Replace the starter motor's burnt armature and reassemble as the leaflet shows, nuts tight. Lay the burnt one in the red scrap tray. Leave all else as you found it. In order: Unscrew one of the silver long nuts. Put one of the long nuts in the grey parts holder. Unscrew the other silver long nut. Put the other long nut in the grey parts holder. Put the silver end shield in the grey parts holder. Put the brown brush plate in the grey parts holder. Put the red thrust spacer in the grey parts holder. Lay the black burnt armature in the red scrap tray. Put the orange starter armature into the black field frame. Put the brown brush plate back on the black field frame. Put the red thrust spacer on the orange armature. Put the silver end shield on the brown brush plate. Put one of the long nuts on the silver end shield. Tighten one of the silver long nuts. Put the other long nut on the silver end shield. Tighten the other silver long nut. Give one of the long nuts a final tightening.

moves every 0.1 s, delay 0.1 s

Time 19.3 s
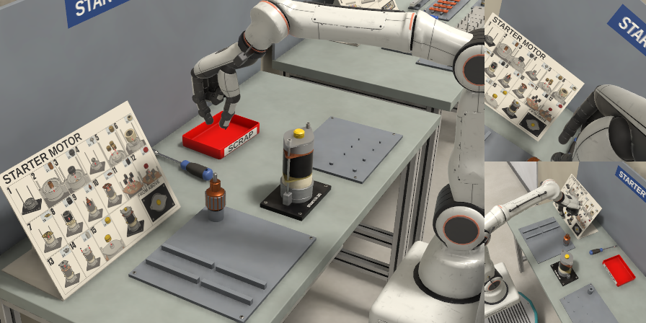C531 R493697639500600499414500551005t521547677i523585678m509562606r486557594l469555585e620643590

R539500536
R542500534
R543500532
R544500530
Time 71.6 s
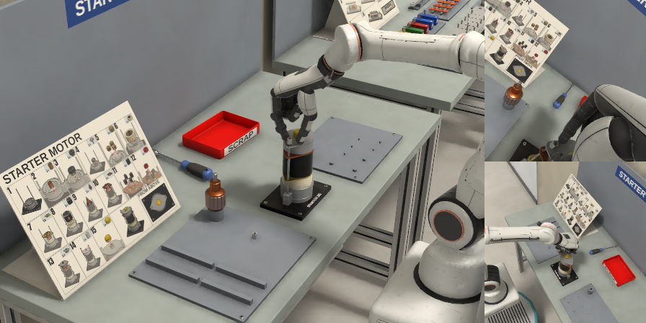C531 R536721657500600499414500551006t522546677i523585678m509562605r486557594l470556585e639646571

R495499491
R490501491
R491500488
R495500485
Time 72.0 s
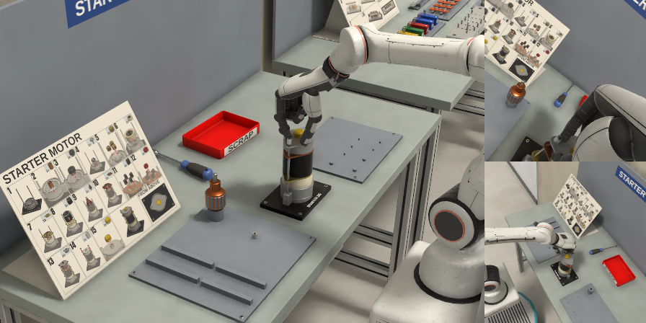C531 R535721654500600500414500551009t522546677i521591679m509562606r486557594l470556585e641647571

R499500486i501494499
R492500496i501492499
R485500508i500493499
R495501520i500499500
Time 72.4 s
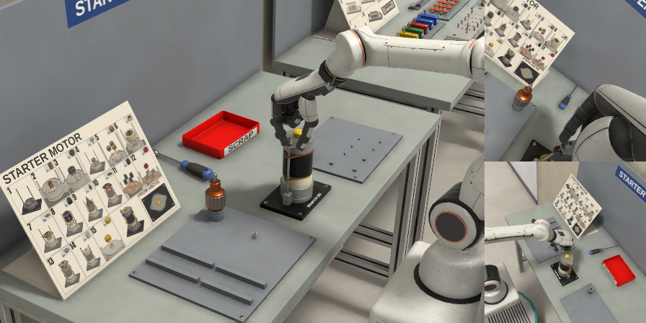C531 R532720651500600500414500551006t522546677i523585678m509562605r486557594l470556585e640646574

R511500525
R521499513i500502500
R521499497
R509499490
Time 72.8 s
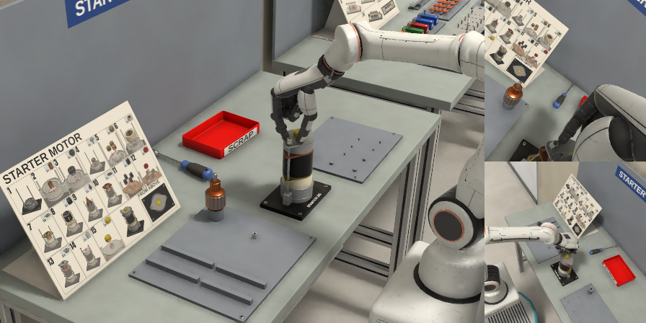C531 R536721657500600499414500551006t522546677i523585678m509562605r486557594l470556585e639646571

R495499491
R490501491i500501500
R491500488i500501500
R495500485
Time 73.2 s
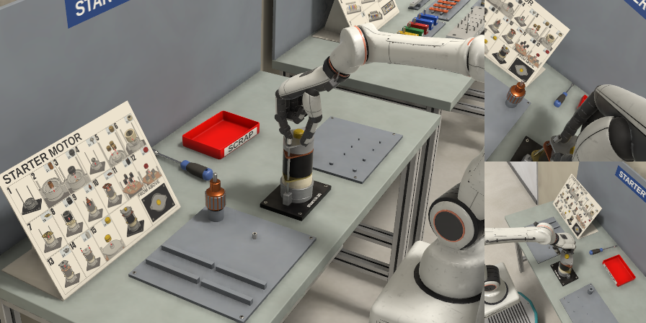C531 R535721654500600500414500552009t522546677i521591679m509562605r486557594l470556585e641647571

R498500486i501494499
R491500495i501492499
R485500508i501493499
R495501520i500498500
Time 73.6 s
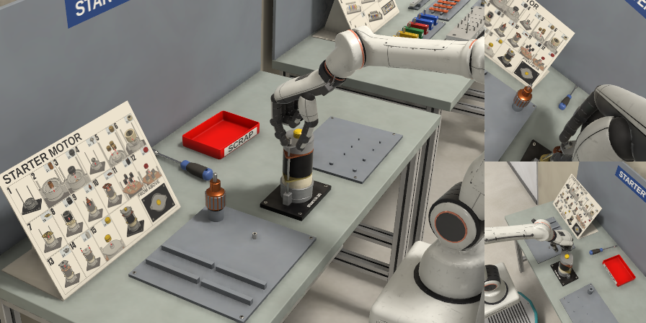C531 R532720651500600500414500551006t522546677i522585678m509562605r486557594l470556585e640646573

R511500525i500501500
R521499513
R521499498
R509500490
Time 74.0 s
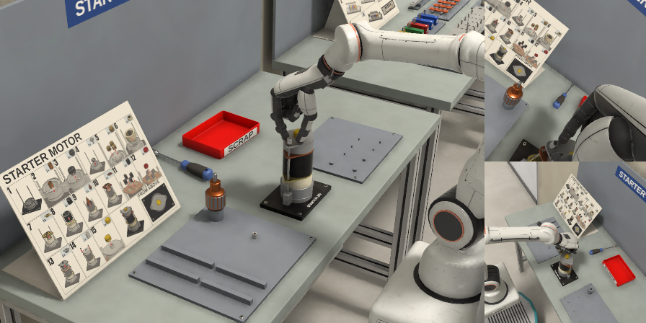C531 R536721658500600499414500551006t522546677i523585678m509562605r486557594l470556585e639646571

R495499491
R490500491
R491500488i500501500
R495500484
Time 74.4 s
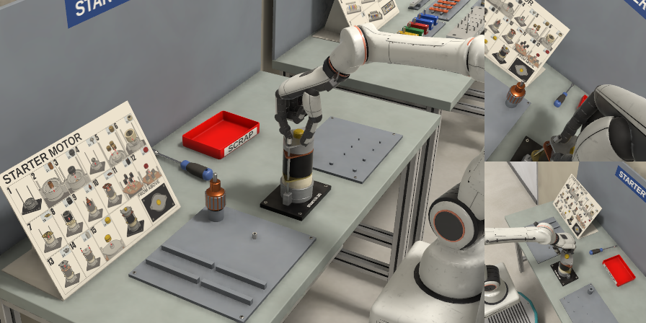C531 R535720654500600500414500552008t522546677i521590679m509562605r486557594l470556585e641647571

R498500486i501494499
R492500496i501492498
R485500508i501493498
R494500519i500498499
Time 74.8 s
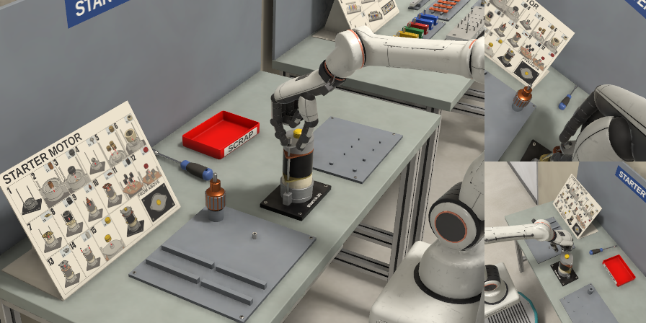C531 R532720651500600500414500551006t522546677i522585678m509562605r486557594l470556585e640646574

R511500524i500501500
R522500513
R521500498
R508499491
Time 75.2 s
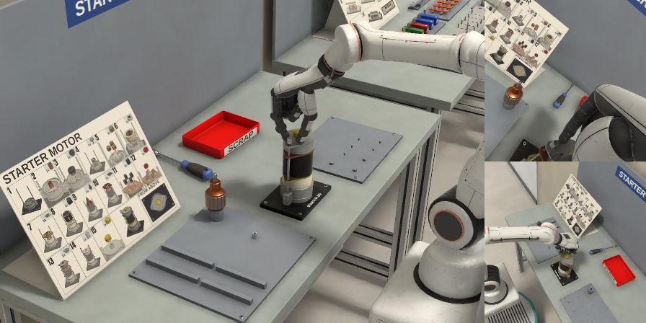C531 R536721658500600499414500551006t522546677i523585678m509562605r486557594l470556585e639646571

R495499491
R490500490i500501501
R491500488i500501501
R495500485
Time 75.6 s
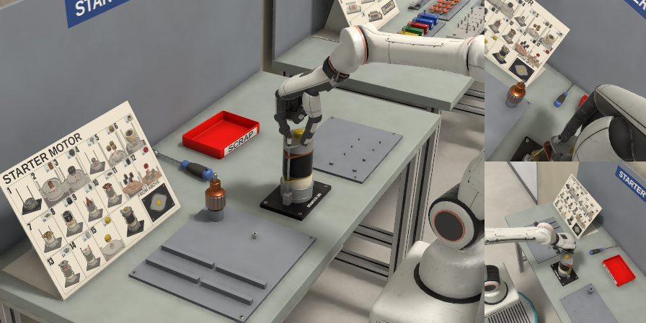C531 R535720654500600500414500552009t522546677i521591679m509562605r486557594l470556585e641647571

R499500486i501494499
R492500495i501492498
R485500508
R494500520i500499499
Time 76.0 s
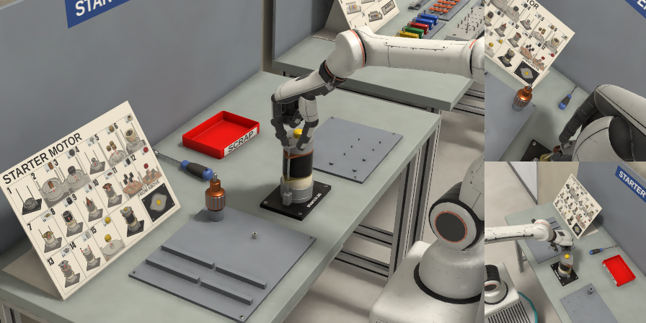C531 R532720651500600500414500551006t522546677i522585678m509562605r486557594l470556585e640646573

R509500525i500501500
R511500517
R505500506
hold
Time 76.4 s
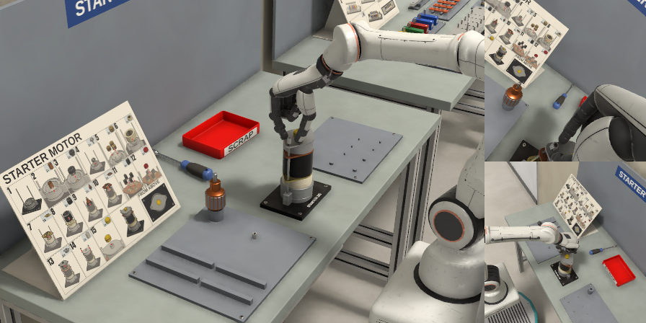C531 R533721659500600499414500551006t522546677i523585678m509562605r486557594l470556585e637645574

R500499500
R500499499
R498499493i499501500
R496498487500502500500
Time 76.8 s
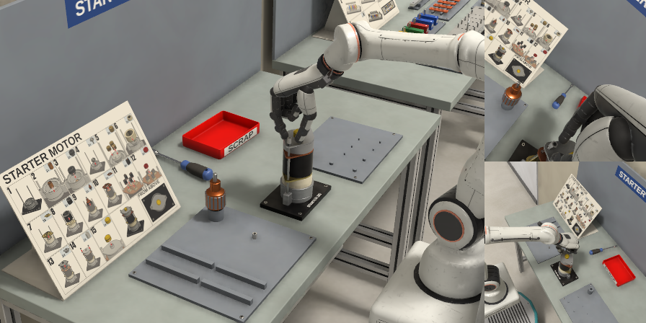C531 R533721659500600500414500551006t522546677i523585678m509562605r486557594l470556585e637645574

R497499490500510500500
R500500496500519500500
R500499499500523500500
R500499500500524500500t499504500i500497500
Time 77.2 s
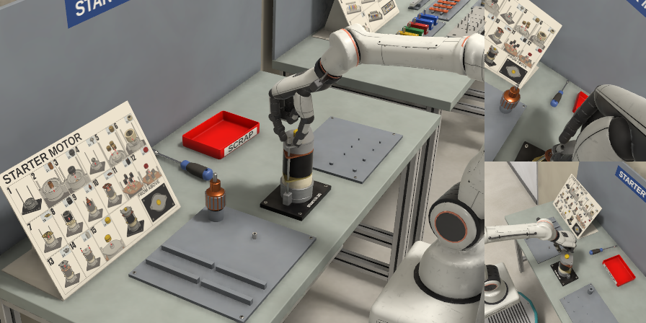C531 R532720655500600499426500567006t522546677i522585678m509562605r486557594l470556585e642646574

R500499500500525499500t500505500
R499499500500527499500t500505500i501496500
R499499501501526499500t500505500i500496500
R500499501501514499500t500505500i501496500
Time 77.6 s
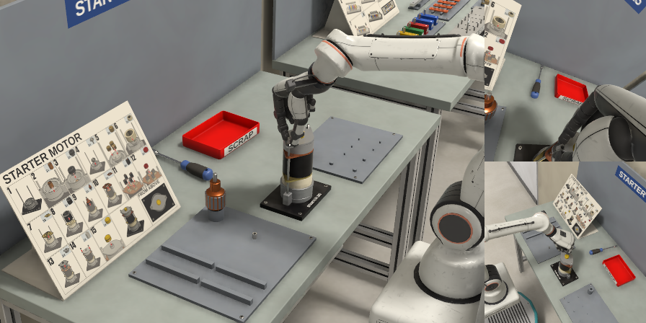C531 R532720655499600499458501591000t522551677i523582678m509562605r486557594l470556585e641645579

R500499500501502499500t500502500i500501500
R500499500500496499500t501504498i501496498m500500499r500501499l500500499
R501499501500492500500t501508497i501491497m500500496r500500496l500500496
R501499501500485500500t501511496i502487496m500499495l501500496
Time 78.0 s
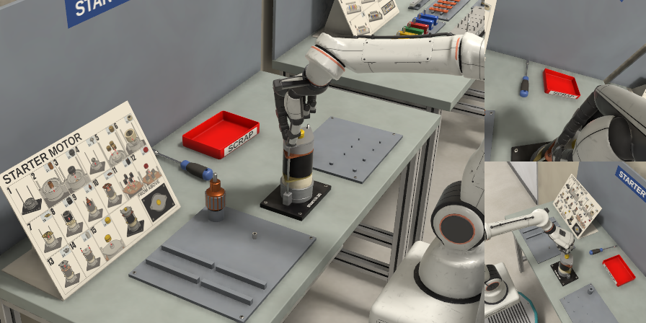C531 R532720655500600500461500592000t522553677i523581678m509562605r486557593l470556584e641645579

R501500500499478500500m500500495r500500496l501501496
R501500500499475500500t501512496m500500495r500500496l501501496
R501499501500475501500m500500495r500500496
R501499501500476501500t501511497m500500496r499501496l500501497
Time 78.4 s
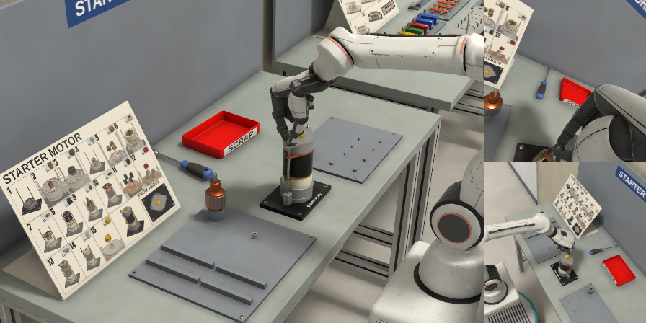C531 R532720655501600500433501574000t521554676i523580678m509562598r486557588l470557579e641646575

R502499501500476501500m500500496r499501496l500501497
R501498501500482501500m500500496r500501496l500501497
R501496501499491501500
R501493500m500501496r500501497l500501497
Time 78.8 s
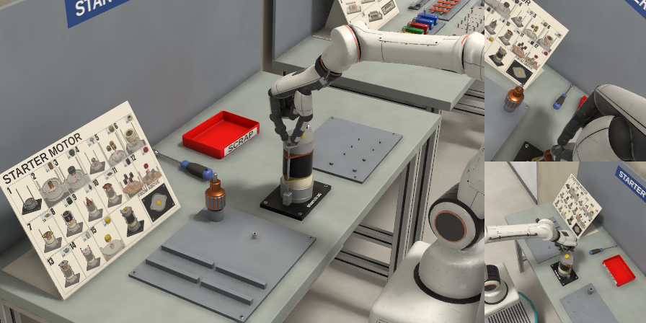C531 R532719655500600501414500552000t521554676i523580678m509562594r486557584l470558575e639646573

R501489500
R500490500
Rm500501498r499502499l500501499
hold
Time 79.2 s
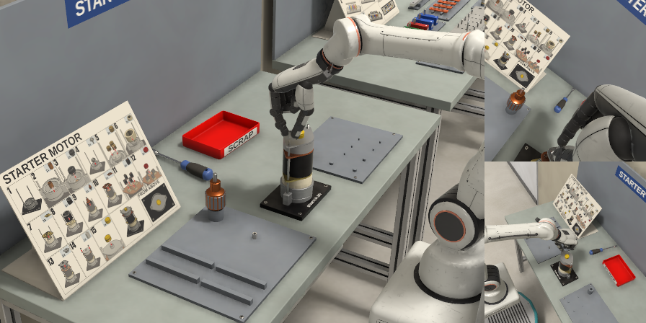C531 R532715655500600500413500550000t521554676i523580678m509563590r486558581l469559573e639646573

hold
Rt502511496r500502499
R499495497
R496488492
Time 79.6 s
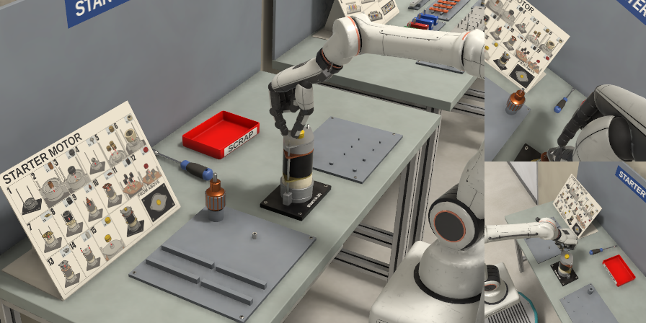C531 R532715654500600499413500550000t522554676i523580678m510564589r486561580l469560572e639646573

R489487481
R481494468
R475502460
R474508458500500500500
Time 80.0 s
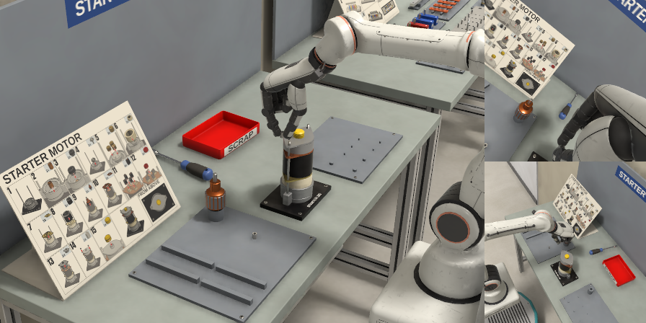C531 R524712642500600500414500550000t522554676i523580678m510564589r486561579l469560572e643646576

R477519462
R483534470
R489545481499501501500
R495550490
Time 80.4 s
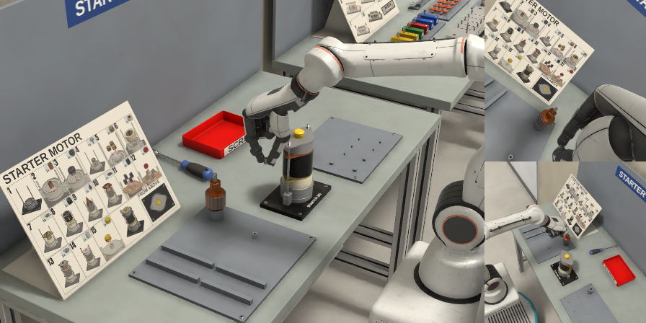C531 R516725629501600500414501551000t522554676i523580678m510564589r486561579l469560572e642645581

R498552496
R500554499
R501553500
R502549501
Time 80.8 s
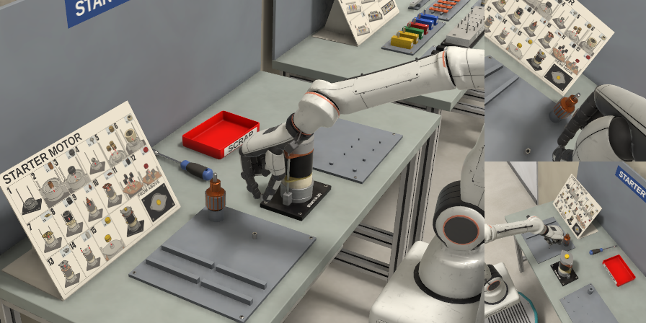C531 R515748628501600500414501551000t522554676i523580678m510564589r486561579l469560572e636644584

R502542501
R502532501
R502519501
R502509501
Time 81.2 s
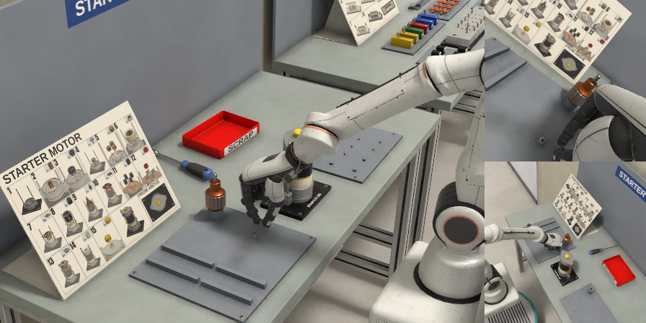C531 R515763627501600500414501551000t522554676i523580678m510564589r486561579l469560572e628643587

hold
R501499501
hold
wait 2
R501499502
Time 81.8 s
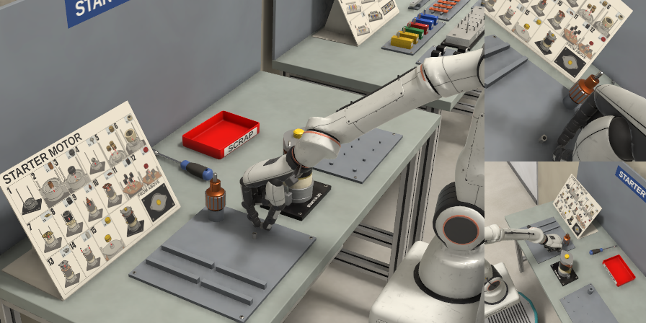C531 R516763628500600500414500551000t522554676i523580678m510564589r486561579l469560572e628643587

hold
hold
hold
R500500500
R500502500
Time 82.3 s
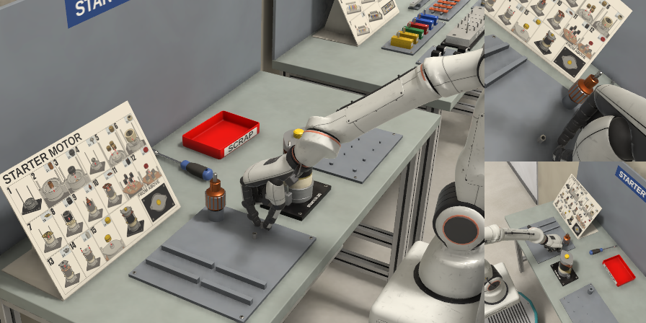C531 R516763628500600500414500551000t522554676i523580678m510564589r486561579l469560572e628643587

R501504500
R501504500
R501504501
R500504500
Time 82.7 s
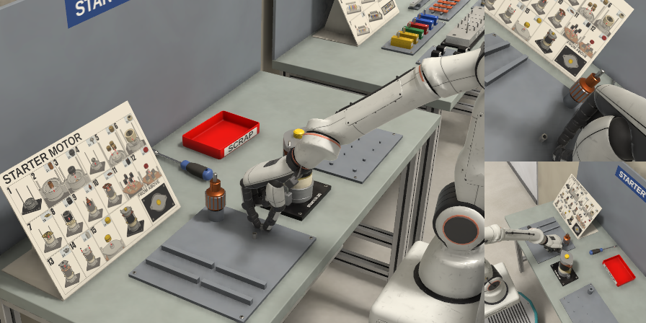C531 R516765628500600500414500551000t522554676i523580678m510564589r486561579l469560572e627643587

R501499500
hold
hold
hold
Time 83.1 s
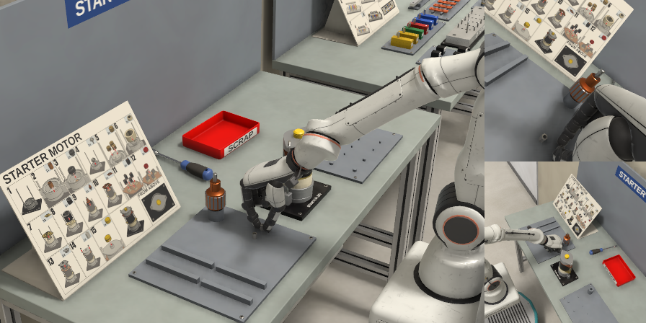C531 R516765628500600500414500551000t522554676i523580678m510564589r486561579l469560572e627643587

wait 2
Rt502509498i501491497
Rt500503499i500497499
Rt500499500i500501500
hold
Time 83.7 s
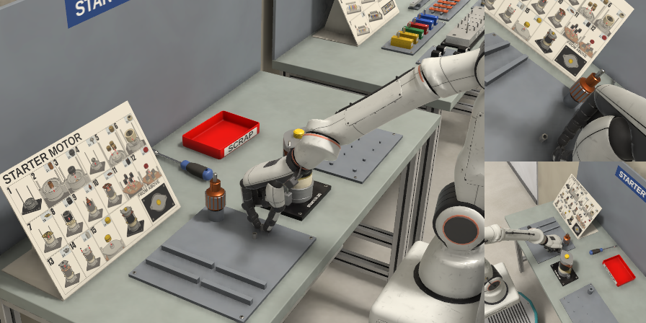C531 R516765628500600500414500551000t522553676i523580678m510564589r486561579l469560572e627643587

Rt500498500i500502500
Rt500498500i500502500
Rt500496500i499504500
Rm500499502r500499502l500499502
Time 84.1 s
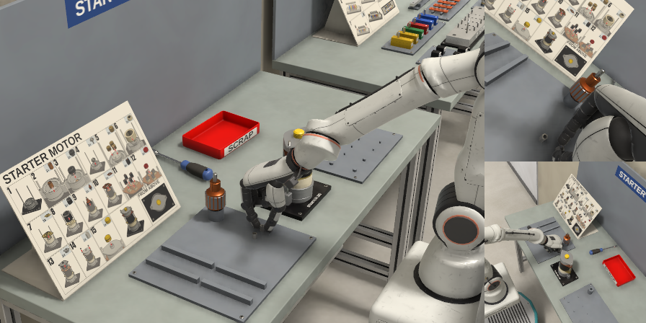C531 R516765628500600500414500551002t522550676i523583678m510564589r486561579l469560572e627643587

Rt500497500i499503500m500500503
Rt500498500i500502500m499498510r500497508l500498506
Ri500502500m499499506r500498505l501497509
Rt500499500m499499510r500496506
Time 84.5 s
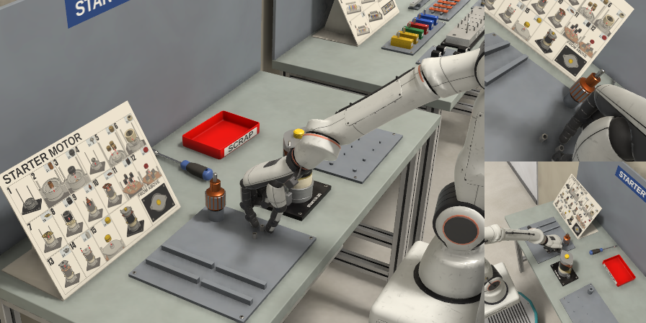C531 R516765628500600500414500551006t521547676i523587678m509562597r486558586l469557578e627643587

Ri499500500m500500507r500497505l500501504
R501490501m500500507r500498504l501500502
R501479500r500500503
R500466500m500500502r500501502l501498502
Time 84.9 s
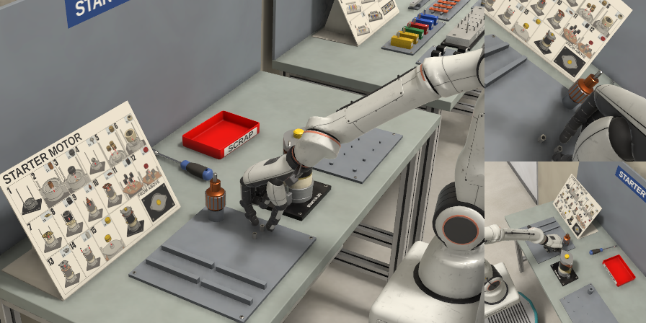C531 R516760628500600500414500552007t521546676i522587678m509562604r486555591l469556583e630643586

R500459501r500501502
R501452502r500501502
R503451504
R505450508
